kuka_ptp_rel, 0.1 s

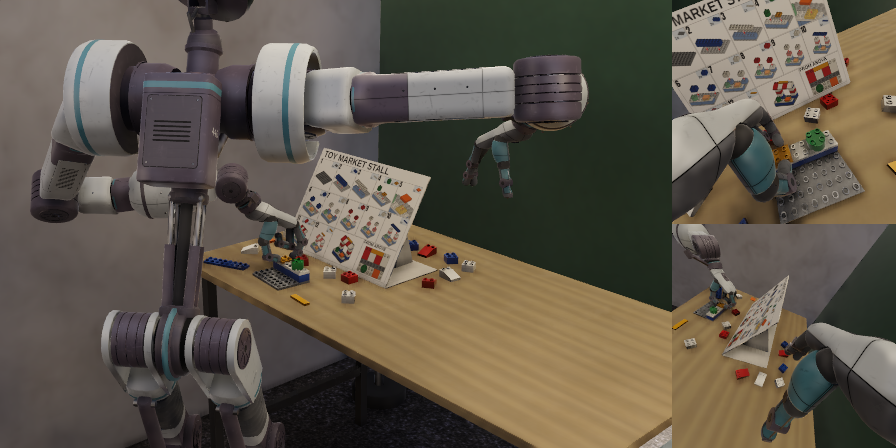R joints 90 111 -78 111 126 -56 -48, 424 -593 272, -10 8 -99, 78 63 -3, 119, tips 21 -14 152, 30 130 154, 6 130 155. L joints 63 38 -76 125 37 -60 42, 457 -81 32, -19 -14 -97, -71 70 3, 15, tips 25 -33 134, 26 -80 135, 9 -56 79. Torso joints 479. Base. Camera -1552 -538 826, 94 15 -32, 16 -99 0

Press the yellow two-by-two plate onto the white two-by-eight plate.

L: PTP_REL {A1 0.17, A2 0.03, A3 0.13, A4 0.20, A5 0.24, A6 -0.23, A7 0.04}
L: GRIP(16.6)
L: SET_thumb({thumb_x 0.0, thumb_y 1.5, thumb_z -0.5})
L: SET_index({index_x -0.5, index_y -2.3, index_z 0.0})
L: SET_middle({middle_x 0.0, middle_y 0.5, middle_z 1.1})
